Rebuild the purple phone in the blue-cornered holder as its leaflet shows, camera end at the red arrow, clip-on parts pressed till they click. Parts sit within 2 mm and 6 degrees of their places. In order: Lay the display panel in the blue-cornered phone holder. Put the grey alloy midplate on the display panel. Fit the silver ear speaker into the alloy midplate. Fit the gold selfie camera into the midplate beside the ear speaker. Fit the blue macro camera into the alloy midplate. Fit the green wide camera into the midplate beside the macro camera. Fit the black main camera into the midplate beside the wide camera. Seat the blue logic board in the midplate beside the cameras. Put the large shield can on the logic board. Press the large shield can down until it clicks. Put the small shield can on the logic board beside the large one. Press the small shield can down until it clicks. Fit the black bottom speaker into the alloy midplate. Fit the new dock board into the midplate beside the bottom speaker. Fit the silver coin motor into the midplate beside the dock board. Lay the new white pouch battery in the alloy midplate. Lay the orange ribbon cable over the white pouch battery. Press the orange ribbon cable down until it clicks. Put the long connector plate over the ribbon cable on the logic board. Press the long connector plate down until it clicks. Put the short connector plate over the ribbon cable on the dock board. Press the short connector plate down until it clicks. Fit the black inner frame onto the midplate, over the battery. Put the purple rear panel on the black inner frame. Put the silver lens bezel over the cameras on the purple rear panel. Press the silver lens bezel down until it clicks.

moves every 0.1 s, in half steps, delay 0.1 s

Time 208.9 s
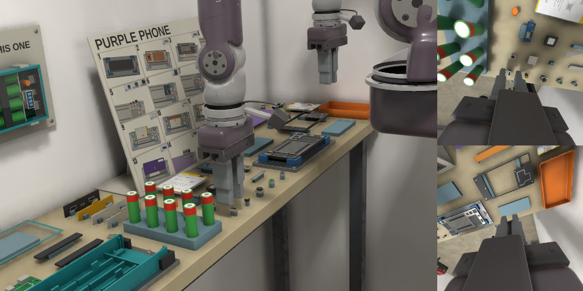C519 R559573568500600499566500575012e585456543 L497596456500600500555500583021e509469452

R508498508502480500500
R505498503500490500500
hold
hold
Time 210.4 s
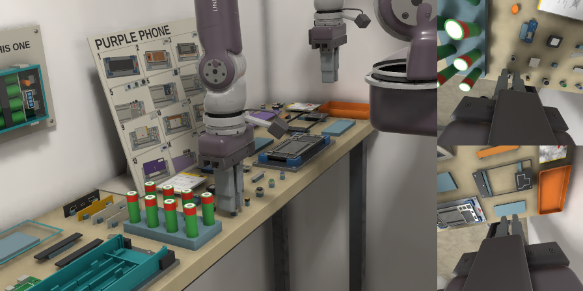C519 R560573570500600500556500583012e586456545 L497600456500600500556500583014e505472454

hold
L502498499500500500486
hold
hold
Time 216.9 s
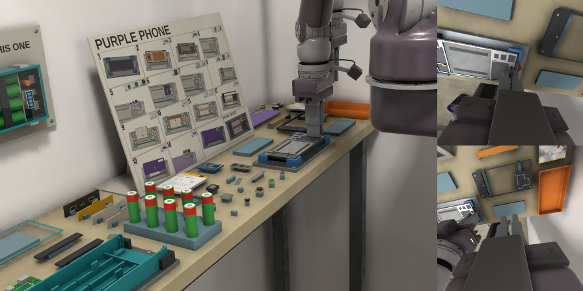C519 R561573570500600500556500583012e585456545 L545598540500600500555500583008e553480502

L500488498
L501480496
L500476494
L492478484500500500511
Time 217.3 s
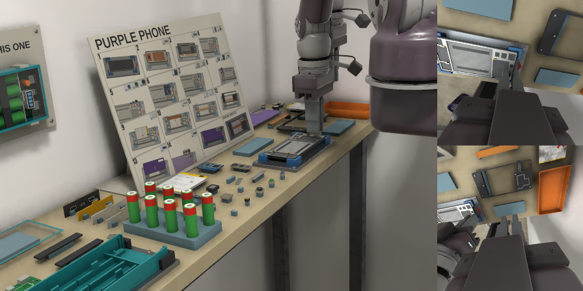C519 R561573570500600500556500583012e585456545 L546595540499600500556500583010e553479501

L482486465
L470494445
L459498426
L453500416
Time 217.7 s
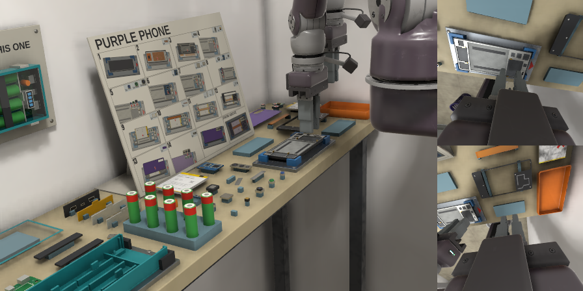C519 R561573570500600500556500583012e585456545 L540592531500600500556500583021e550474497

L452500412
L452498412
L452498412
L452500412
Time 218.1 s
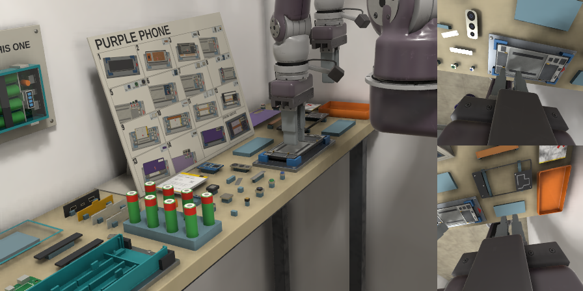C519 R561573570500600500556500583012e585456545 L530592512500600501556499583021e541469490

L450500411
L451500414
L452500412
L452500412
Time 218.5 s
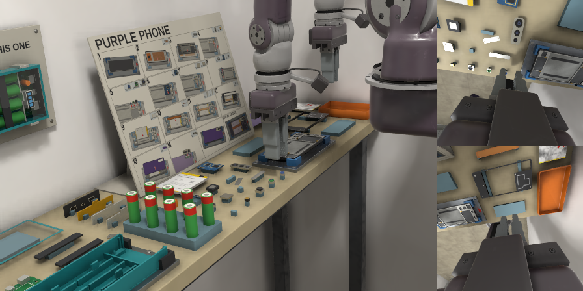C519 R561573570500600500556500583012e585456545 L519592493500600501556499583021e531467480

L450500411
Re500500498 L453504414e446502452
L456512421e448508454
L463516433e457516456
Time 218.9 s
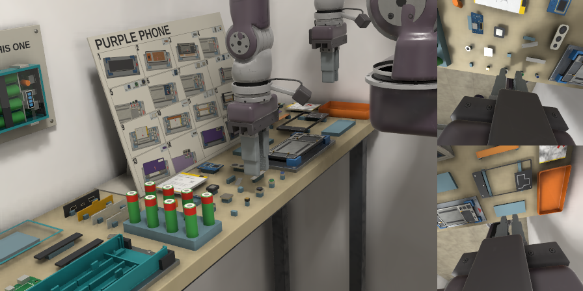C519 R561573570500600500556500583012e586456545 L508593475500600500556500583021e520466469

Re495498503 L473514450e477516461
L483510467e486512474
L492506482e491508487
L498504491e495506495
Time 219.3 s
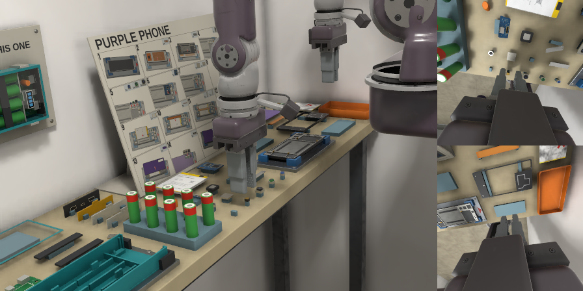C519 R561573570500600500556500583012e585456545 L503596465500600500556500583021e514469460

L499500498e498502500
hold
hold
hold
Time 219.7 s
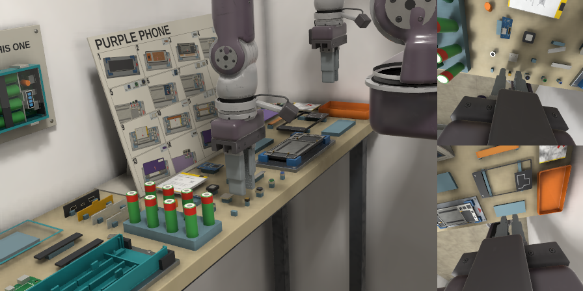C519 R561573570500600500556500583012e586456545 L502596465500600500556500583021e513469460

hold
hold
L504500499
hold
hold
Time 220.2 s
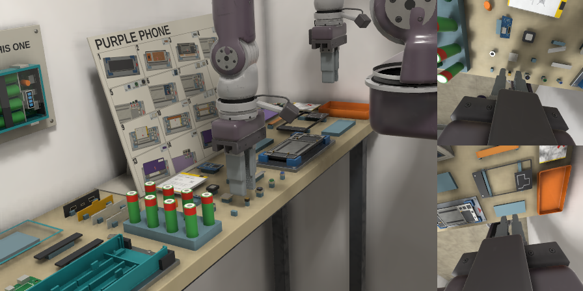C519 R561573570500600500556500583012e586456545 L503596465500600500556500583021e513469460

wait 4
L502504500500500500493
L502510500
L500512498
L500512498
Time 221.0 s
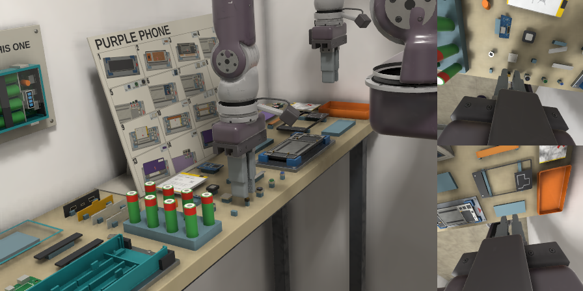C519 R561573570500600500556500583012e586456545 L503598465500600500556500583014e513470460

L500508498500498502500
L500504498
L502502499500500500500
hold
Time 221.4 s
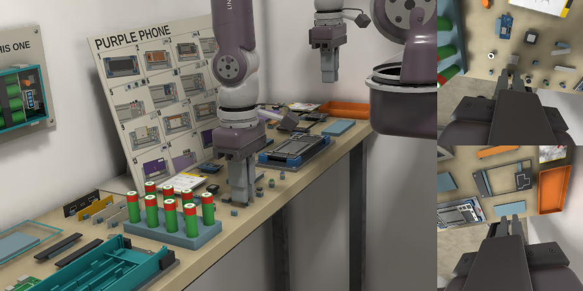C519 R561573570500600500556500583012e586456545 L503600465500600500555500584014e511472461

hold
L500498500500500500486
hold
hold
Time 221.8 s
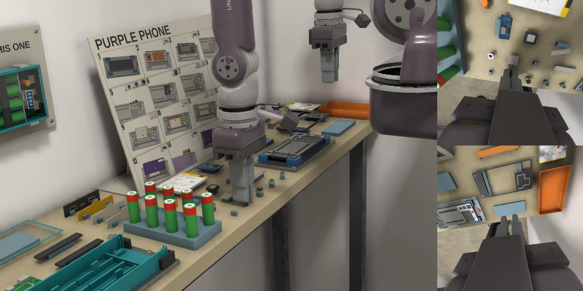C519 R561573570500600500556500583012e586456545 L503600465500600500555500583006e511473461

hold
L502498499
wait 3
L500492498
L502482499
L504472501
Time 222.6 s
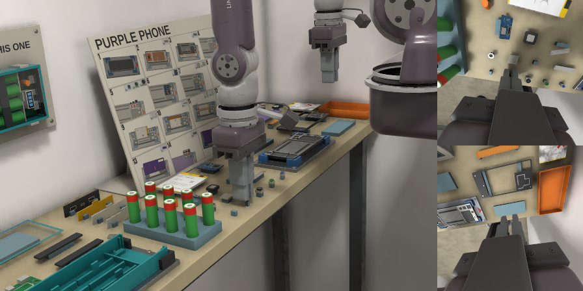C519 R561573570500600500556500583012e586456545 L502599465500600500555500583006e511472461

L505468503
L512478519500500500500
L521488540
L532494562
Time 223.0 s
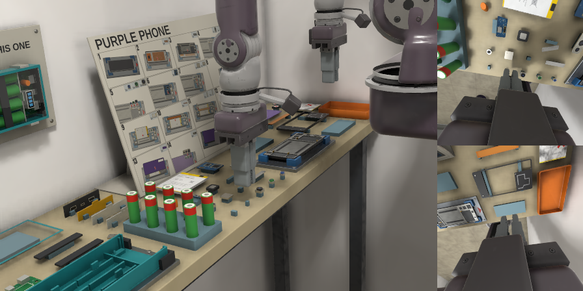C519 R561573570500600500556500583012e586456545 L504594468500600500555500584006e515467461

L540496580
L544498589
L545498592
L548498590
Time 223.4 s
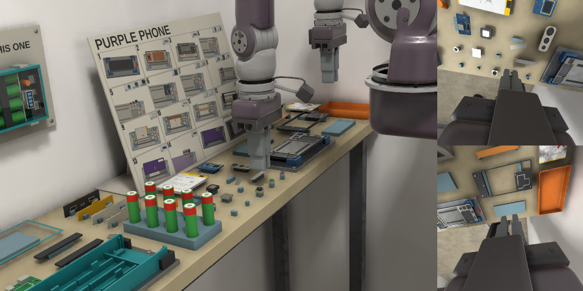C519 R561573570500600500556500583012e586456545 L513593486500600499555501584006e523467474

L548498590
L548498590
L548500590
L548500590
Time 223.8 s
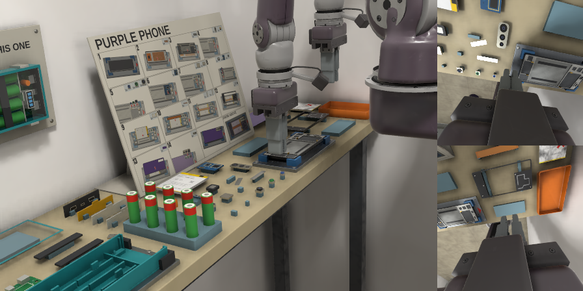C519 R561573570500600500556500583012e586456545 L523593506499600499555502583006e534468485

L546498590
L545498592
L546498590
L543502583
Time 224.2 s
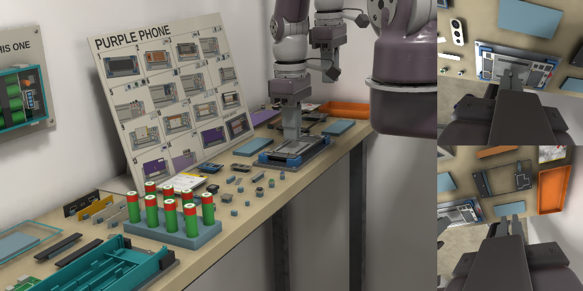C519 R561573570500600500556500583012e586456545 L532593526499600499555502584006e543473494

L539506576
L531506559
L523506541
L513504524
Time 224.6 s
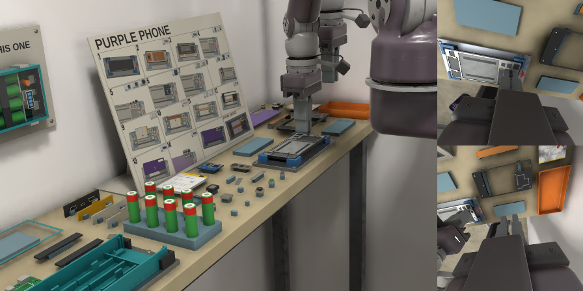C519 R561573571500600500556500583012e586456545 L540595541499600499555501584006e549479501

L506500510502502499500
L502500500
hold
L500498498
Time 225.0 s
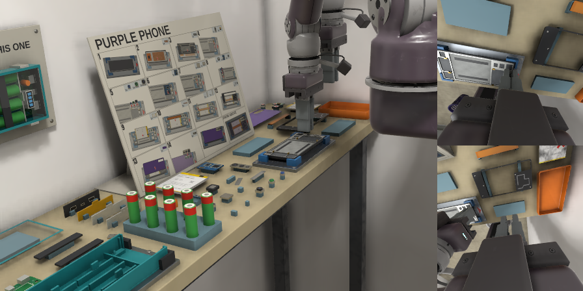C519 R561573570500600500556500583012e586456545 L541595543500600500556500583006e550481502

hold
hold
hold
hold
L499498496
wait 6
L500502498
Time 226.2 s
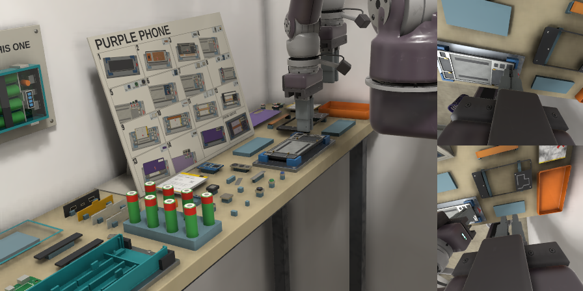C519 R561573570500600500556500583012e586456545 L540595543500600500556500583006e550481502

L503504497500498500500
L503504497
L501504496
L501504496
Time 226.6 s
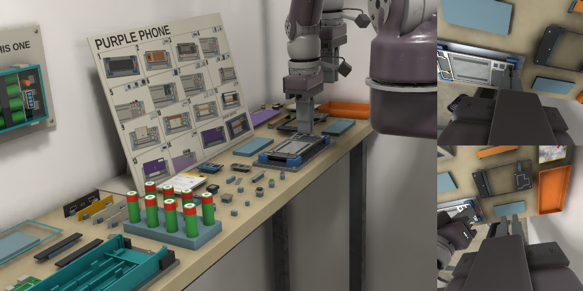C519 R561573570500600500556500583012e586456545 L541596543500600500555500584006e550481502

L500504498
hold
L498500500
hold
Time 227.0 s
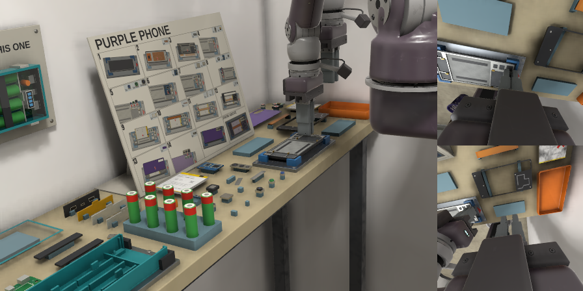C519 R561573570500600500556500583012e586456545 L541597543500600500555500584006e550482503

L498500500
hold
L501498496
hold
hold
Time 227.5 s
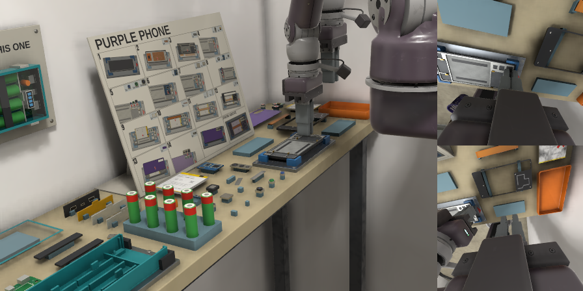C519 R561573570500600500556500583012e586456545 L541597543500600500555500584006e550483503

hold
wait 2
L500498498500500500510
L500498498500500500504
L500496498
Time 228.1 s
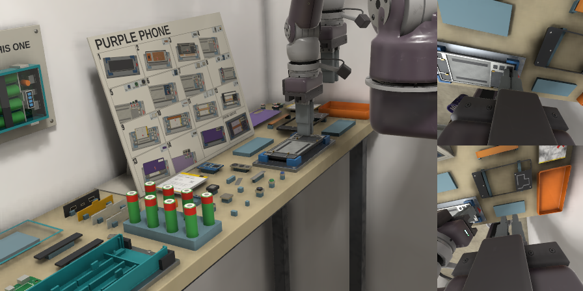C519 R561573570500600500556500583012e586456545 L541597543500600500555500584016e550482503

L501490496
L501480496
L500474494
L494476482500500500512
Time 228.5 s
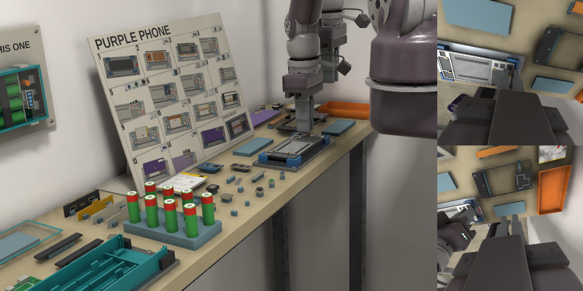C519 R561573570500600500556500583012e586456545 L541595543500600500555500584010e550481502

L487486462
L478494441
L468498422
L463500408500500500500
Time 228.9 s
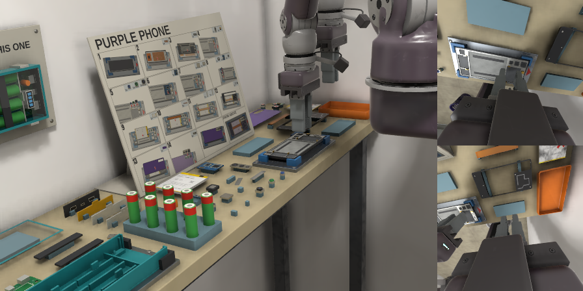C519 R561573570500600500556500583012e586456545 L537592533500600500555500584022e548476498

L462500406
L462500404
L462500404
L465504409
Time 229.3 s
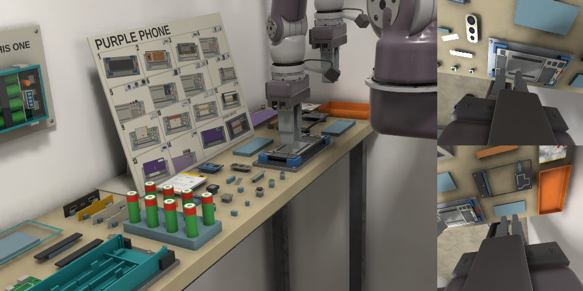C519 R561573570500600500556500583012e586456545 L528592513500600501555499583022e541470490

L466510415
L472514429
L479514445
L486510464
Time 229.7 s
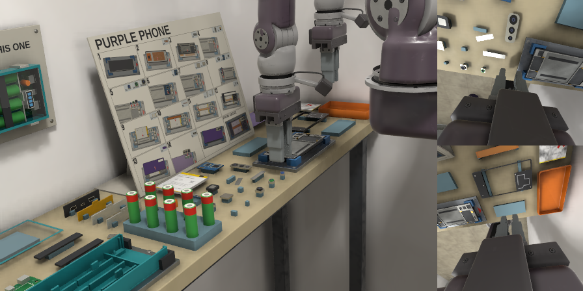C519 R561573570500600500556500583012e586456545 L522595496501600500555499584022e532469483

L493506480500500502500
L498502491
hold
hold
